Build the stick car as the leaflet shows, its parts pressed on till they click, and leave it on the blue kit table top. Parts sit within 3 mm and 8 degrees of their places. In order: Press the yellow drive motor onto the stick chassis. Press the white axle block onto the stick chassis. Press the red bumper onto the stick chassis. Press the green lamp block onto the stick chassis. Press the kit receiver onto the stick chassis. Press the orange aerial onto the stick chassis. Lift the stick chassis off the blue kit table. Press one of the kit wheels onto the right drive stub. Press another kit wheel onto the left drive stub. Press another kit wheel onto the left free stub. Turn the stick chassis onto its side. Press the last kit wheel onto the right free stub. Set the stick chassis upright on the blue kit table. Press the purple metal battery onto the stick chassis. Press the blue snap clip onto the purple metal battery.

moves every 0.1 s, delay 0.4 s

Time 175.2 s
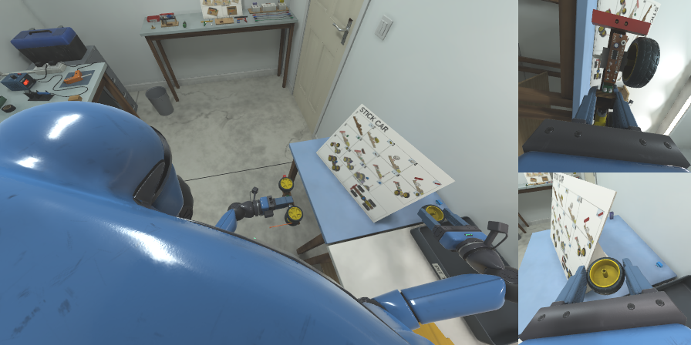C559 R646646299505546588599489500065e574650224 L533674317598500520500400500032e442645238

R461516535499495501500
R462517535499495501500
R463517535500495501500
R463517535499496502500
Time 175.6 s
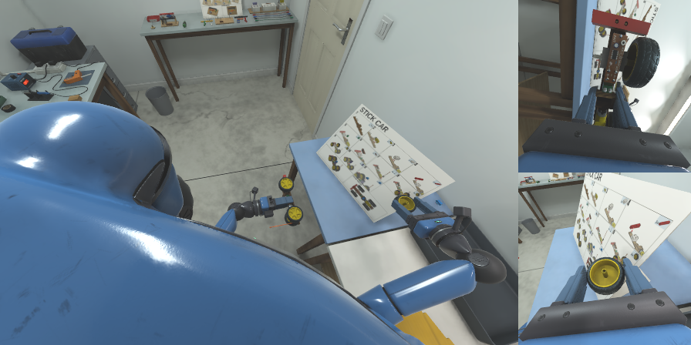C559 R625647309493548588599491513065e566652224 L533674317598500520500400500032e442645238

R462517535499496502500
R462517535499495501500
R462517535499495501500
R463516535500495501500
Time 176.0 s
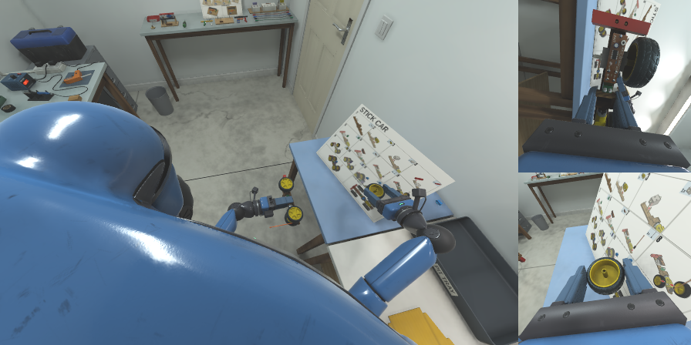C559 R608655325485549586598493520065e561653224 L533674317598500520500400500032e442645238

R462516535500495501500
R462517535499495502500
R463517535499496502500
R463516535499496501500
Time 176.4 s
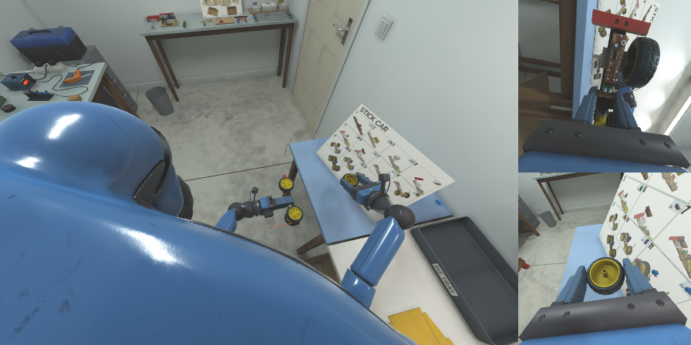C559 R591663340479550584596495527065e559653227 L533674317598500520500400500032e442645238

R463517534499495501500
R466517531499496501500
R472517526499497501500
R483520516500498501500
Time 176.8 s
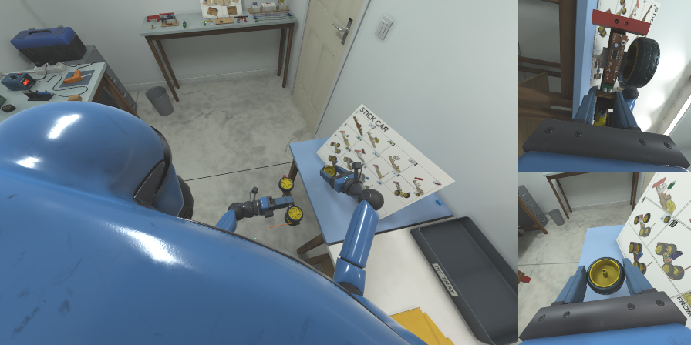C559 R573671357471551581594498535065e560651236 L533674317598500520500400500032e442645238

R493522506
R499518501
R500511500
R500507500
